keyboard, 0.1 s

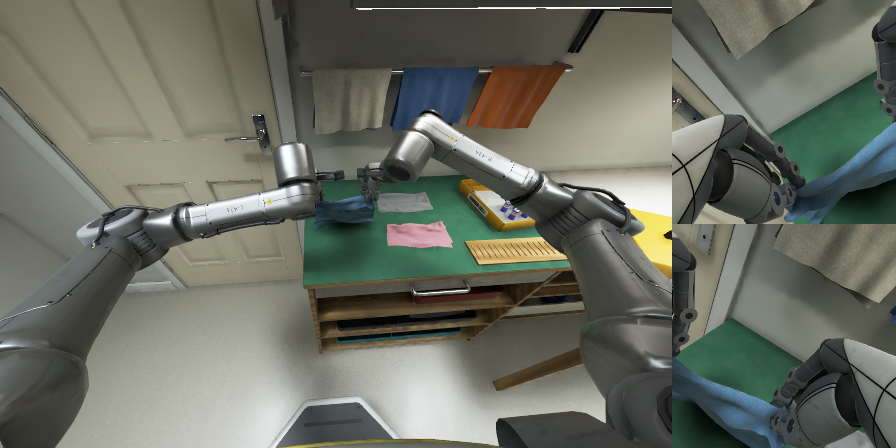R 94 424 524, -11 99 5, -9 -6 99, 0, tips 18 49 132, 26 60 136, 7 56 136, -11 52 131. L -59 426 510, 9 99 8, 12 7 -99, 0, tips 19 -53 131, 32 -58 135, 6 -57 135, -11 -52 132. Base. Head -4 45. Camera 565, 0 72 70, 100 0 0

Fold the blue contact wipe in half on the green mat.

R> d1 r7 s6 e1 L> d1 r7 s5 e1
